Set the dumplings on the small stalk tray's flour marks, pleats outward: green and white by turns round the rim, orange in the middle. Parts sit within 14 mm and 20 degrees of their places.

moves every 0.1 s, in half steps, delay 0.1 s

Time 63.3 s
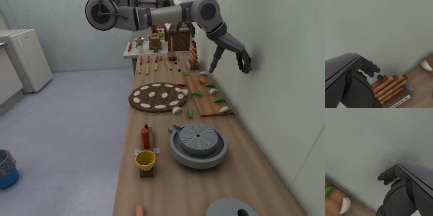C533 R557564409500600500600500506096t515488623i526605624m505606625r484606622l460602603e452514412 L533564559500600500400500494096t515512623i526395624m505394625r484394622l460398603e429506549

hold
B498498498
B494492491
B488483482
B481475473
B475467466
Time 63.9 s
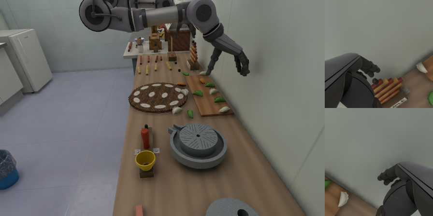C533 R551564402500600500600500502096t515488623i526605624m505606625r484606622l460602603e448514409 L533564552500600500400500498096t515512623i526395624m505394625r484394622l460398603e429506547

B469461459
B464455452
B460451447
B458449444
B455446441
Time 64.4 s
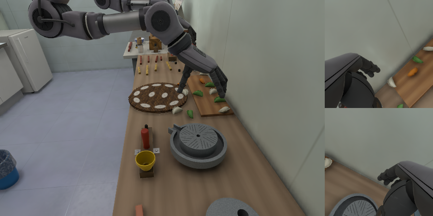C533 R521564367500600500599500486096t515488623i526605624m505606625r484606622l460602603e422514392 L528564518500600500401500514096t515512623i526395624m505394625r484394622l460398603e424506531

B455445440
B455445440
B457448443
B461452448
B464456452
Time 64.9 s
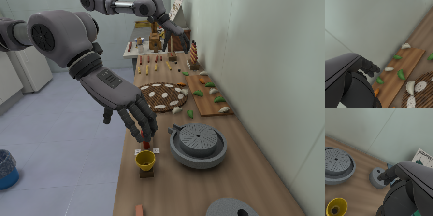C533 R472564329500600500594500465096t515488623i526605624m505606625r484606622l460602603e382514375 L511564476500600500406500535096t515512623i526395624m505394625r484394622l460398603e414506510

B469461458
B474468465
B480474472
B486482480
B493490489
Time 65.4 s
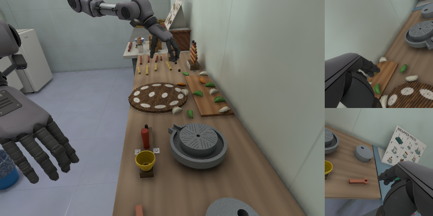C533 R439564312500600500588500453096t515488623i526605624m505606625r484606622l460602603e352514369 L497564452500600500412500547096t515512623i526395624m505394625r484394622l460398603e404506498

hold
hold
hold
hold
hold
R500504500 L500504500
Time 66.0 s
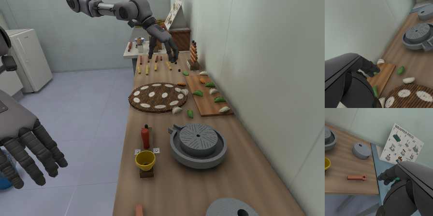C533 R436564311500600500588500452096t515488623i526605624m505606625r484606622l460602603e349514369 L496564450500600500412500548096t515512623i526395624m505394625r484394622l460398603e403506497

R500514500e500514500 L500514500e500514500
R500528500e500530500 L500528500e500530500
R500540500e500542500 L500540500e500542500
R500552500e500544500 L500552500e500546498
R500554500e500544500 L500554500e500546496
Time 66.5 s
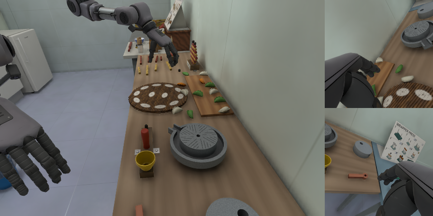C533 R436570311500600500588500452096t515488623i526605624m505606625r484606622l460602603e349519369 L496569450500600500412500548096t515512623i526395624m505394625r484394622l460398603e403511497

R500548500e500544500 L500548500e500544498
R500542500e500544500 L500542500e500544500
R500542500e500544500 L500542500e500544500
R500544500e500544500 L500544500e500544500
R500544500e500544500 L500544500e500544500
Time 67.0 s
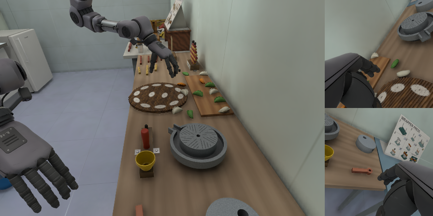C533 R436582310500600500588500452096t515488623i526605624m505606625r484606622l460602603e349531369 L496582450500600500412500548096t515512623i526395624m505394625r484394622l460398603e403523496

R500542500e500544500 L500542500e500544500
R500542500e500544500 L500540500e500544502
R500536500e498544500 L500534500e500542504
R500522500e498532498 L500522500e500532504
hold
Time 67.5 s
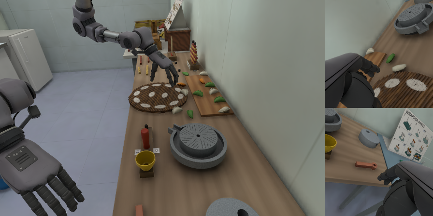C533 R436593310500600500588500452096t515488623i526605624m505606625r484606622l460602603e349543369 L496593450500600500412500548096t515512623i526395624m505394625r484394622l460398603e403534496

hold
hold
hold
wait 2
Lm500513500r500505501
Lm500539491r502528499l503515506
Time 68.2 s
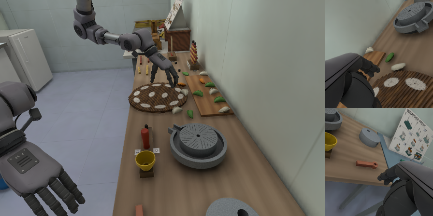C533 R436594310500600500588500452096t515488623i526605624m505606625r484606622l460602603e349544369 L496594450500600500412500548096t515512623i526395624m505394625r484394622l460398603e403536497

Lm500556468r505559477l510546501
Li500501500m500545454r504557451l512562476
Lm500521461r502532448l508544452
Lm500505480l503517460
Lr500500490
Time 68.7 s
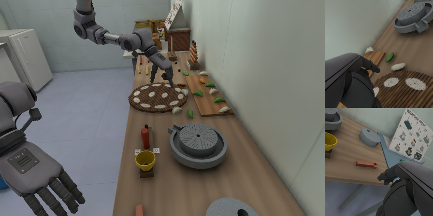C533 R436594310500600500588500452096t515488623i526605624m505606625r484606622l460602603e349544369 L496594450500600500412500548071t515512623i526396625m505455581r489460577l473462581e403536497

Lr500500497l500500495
L504500498t500497501i499507501r500500499l500499496
L514500494t500494501i499510501
L530500486502502498500t500491501i499512501
L552500477504506496500t500490500i499510500
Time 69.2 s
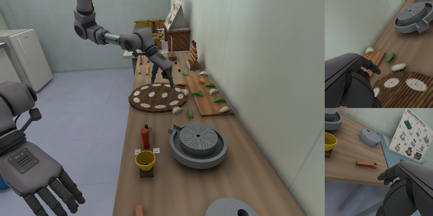C533 R436594311500600500588500452096t515488623i526605624m505606625r484606622l460602603e349544369 L497594449500600500412500548065t515509624i525402625m505456575r489460566l473462560e404536496

L572500465508508494500t500490500i499510500
L592502455510510490500t500490500i499510500
L607504447512514488500t500489500i499511500
L613506445514516486500t500489500i500505500
L617506443514518484500t500490500i500505500
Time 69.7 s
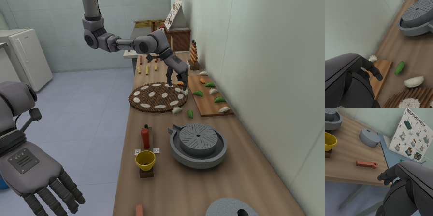C533 R436594310500600500588500452096t515488623i526605624m505606625r484606622l460602603e349544369 L517595440507600507417502555040t515493624i524419626m505456575r489460566l473462559e420546482

L613508443514518482500t500498500i500504500m500500499
L613512445514518482500t500503500i500501500
L611516447514518482500t500501500i500501500
L605522449512518482500t500496500
L592526455510518482500t500496500i500505499m500500499r500500499
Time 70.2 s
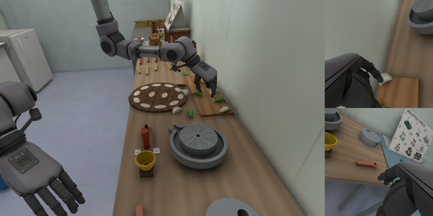C533 R436594310500600500588500452096t515488623i526605624m505606625r484606622l460602603e349544369 L548597425523596517427505569033t515488624i523424626m505456574r489460566l473462559e445549461

L574532465508514486500t500499500i500500499m500500501r500501500
L550534477506510490500t499500500i500499500m500500501r500500501
L524528488t500499500r500500501
L506518496500502496500t500498500
L500506500500500498500
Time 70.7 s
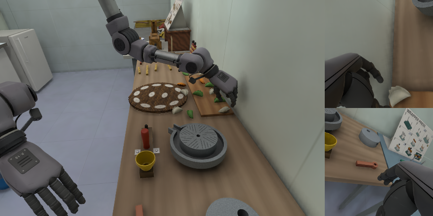C533 R436594310500600500588500452096t515488623i526605624m505606625r484606622l460602603e349544369 L565605417534592520436507577029t515484624i523424625m505456574r489460567l473462559e460545450

hold
hold
L498512502
L496524502
L496528502
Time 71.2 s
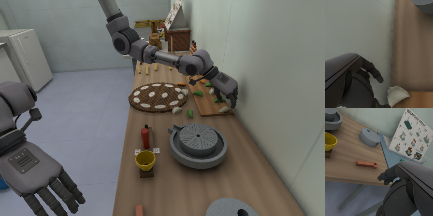C533 R436594310500600500588500452096t515488623i526605624m505606625r484606622l460602603e349544369 L566606417535591520436508577027t515483624i523424625m505456574r489460567l473462559e460545450

L498526500t500498500i500501500
L500520500t500495500i500505500
L500514500t500492500i499508500
Lt500490500i499510500
Lt500489500i499511500
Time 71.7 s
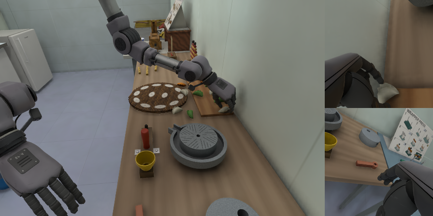C533 R436594310500600500588500452096t515488623i526605624m505606625r484606622l460602603e349544369 L565612417535591520436508577021t515479624i523429625m505456574r489460567l473462559e461544449

Lt500498500i500503500
Lt500497499i499504499m500500498r500500498l500500499
L500498500m500500497r500500497l500500498
L500488500t501495499i500505499m500500497r500500497l500500497
L498478500500502500500m500500497r500500497
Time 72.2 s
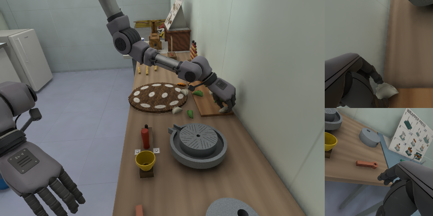C533 R436594310500600500588500452096t515488623i526605624m505606625r484606622l460602603e349544369 L565612417535591520436508577009t515471624i522437625m505456573r489460565l473462558e461544449

L484466504500506500500m500500497l500499498
L462462510500512500500t500496499r500499498
L432468517500520500500
L404476523500530500500m500500499r500499499
L390486527500534500500
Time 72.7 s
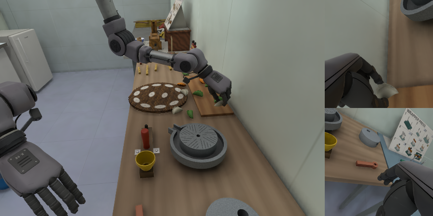C533 R436594310500600500588500452096t515488623i526605624m505606625r484606622l460602603e349544368 L558604419537591517443508582008t515470624i522438625m505456569r489459561l473461555e452547456

L384490529500538500500
L382494529500538502500
L380496529500538502500
L382500527500538502500
L380502527498538502500
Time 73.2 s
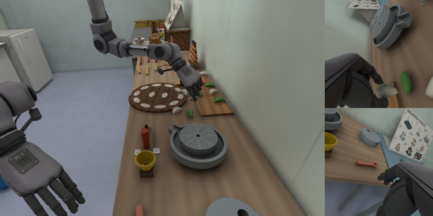C533 R436594311500600500588500452096t515488623i526605624m505606625r484606622l460602603e349544368 L528601426541591505472507596008t515470624i522438625m505456568r488459561l473461555e429548475

L382504529498538502500
L382506529500538502500
L384508529500538500500
L386512527498538500500
L392516527500534502500
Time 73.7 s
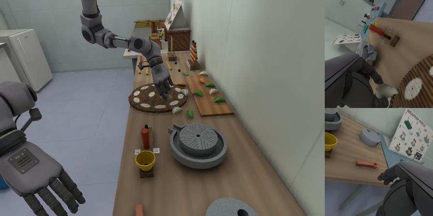C533 R436594310500600500588500452096t515488623i526605624m505606625r484606622l460602603e349544368 L497602432540591491505507600008t515470624i522438625m505456568r488459561l473461555e411540494

L408518523500530502500
L432520515500522502500
L454520512500516502500
L480514506
L494506502i500501500
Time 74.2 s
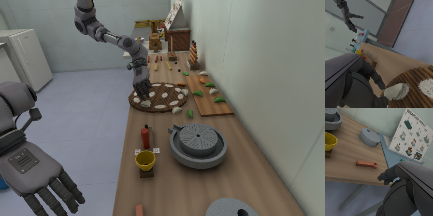C533 R436594311500600500588500452096t515488623i526605624m505606625r484606622l460602603e349544369 L476606437537591482529507596004t515468623i522441625m505456568r488459561l473461555e402532503

Lt500502501i500498501m500500506r500501505l500501504
Lt500499501i500500501
Lt500499500i500501500m500500504
Lt500497499i500503499m500500499r500500499l500500499
L500500500500496502500t500504500i500497500m500500499r500500499l500500499
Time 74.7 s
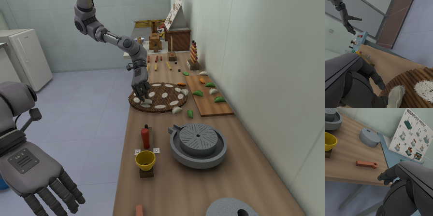C533 R436594310500600500588500452096t515488623i526605624m505606625r484606622l460602603e349544369 L475607437536591482530507595003t515467624i521441625m505456574r489460565l473462559e402531504

L502500502502490504500t500516501i502483501m500500501r500500501l500501500
L502498502504480510500t500525501i503474501l500500501
L502498500506472514500t500521500i502478500l500500501
L502498500508460520500
L504498500508452524500t500505500
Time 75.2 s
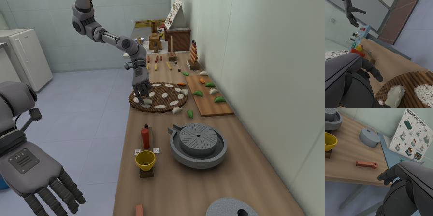C533 R436594311500600500588500452096t515488623i526605624m505606625r484606622l460602603e349544369 L475607438532594488516507598035t515488625i524418626m505456574r489460566l473462559e400532501

L506498500506448528500
L506498502502448528500
L506498502500446530500
L504498504498444530500
L506500504496446530500
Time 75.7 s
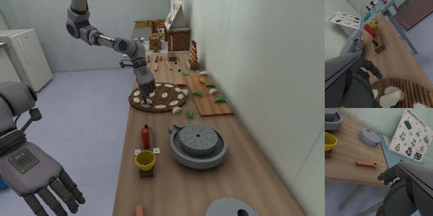C533 R436594311500600500588500452096t515488623i526605624m505606625r484606622l460602603e349544369 L475606439509600502470501595043t515493625i524414626m505456574r489460566l473462559e395535492

L506500506492446530500
L506500506490446528500
L504500508486446526500
L502500508482446526500
L504500508480446524500
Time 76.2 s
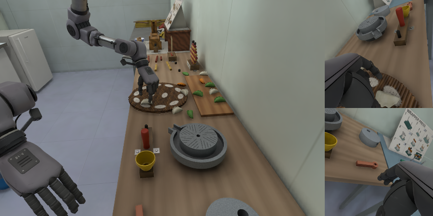C533 R436594310500600500588500452096t515488623i526605624m505606625r484606622l460602603e349544369 L476606440484598491429494570043t515493625i524414626m505456574r489460566l473462559e396535493

L502502508478446522500
L500502508476446520500
L500502510472446516500
L500502510470446514500
L498504510472450510500
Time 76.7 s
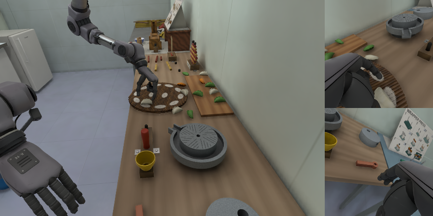C533 R436594310500600500588500452096t515488623i526605624m505606625r484606622l460602603e349544369 L476606441477589461405489531043t515493625i524414626m505456574r489460566l473462559e395531499

L496504508474454508500
L496504506480464504500
L498504504486476502500
L500502500492486500500
hold
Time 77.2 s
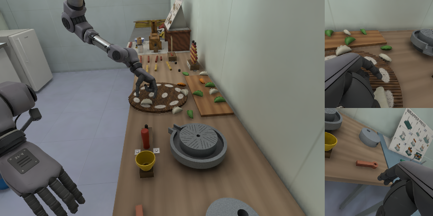C533 R436594310500600500588500452096t515488623i526605624m505606625r484606622l460602603e349544369 L476607442490577437401485498043t515493625i524414626m505456574r489460566l473462559e390528498

hold
hold
L502512500500504500500
L502524500500506500500
L502530500
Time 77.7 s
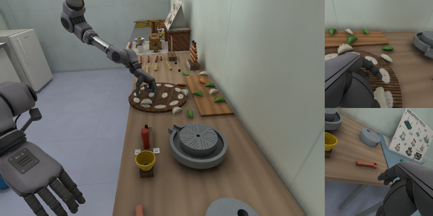C533 R436594310500600500588500452096t515488623i526605624m505606625r484606622l460602603e349544369 L476608442491576436401485497043t515493625i524414626m505456574r489460566l473462559e389528498

L500530500t500498500i500502500
L498524498t500495500i500505500
L500514498t500492500i499509500
L500506500t500490500i499510500
Lt500491500i499511500
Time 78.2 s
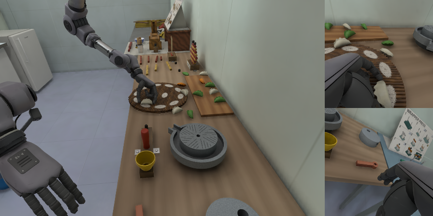C533 R436594310500600500588500452096t515488623i526605624m505606625r484606622l460602603e349544369 L476614442490576436401486498035t515488625i524419626m505456574r489460566l473462559e392531496

Lt500502500i500501500
L500502500t500500499i500503499m500500498r500500498l500500499
L500502500m500500497r500500497l500500498
Lt501495499i500505499m500500497r500500497l500500497
L500498500m500500497r500500497
